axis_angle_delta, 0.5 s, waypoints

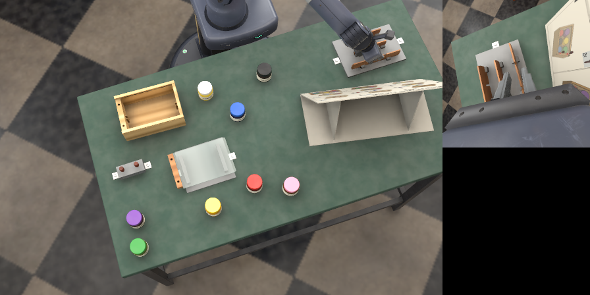R 430 428 77, 0 57 -82, 100 -2 -1, 26. Base. Camera 1132 -274 1652, -33 6 -94, 30 95 -5

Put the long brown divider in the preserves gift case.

position: 0.1 0.4 -0.1; rotation: -0.13 -0.22 0.97 1.4
base: 0.0 0.0 0.0
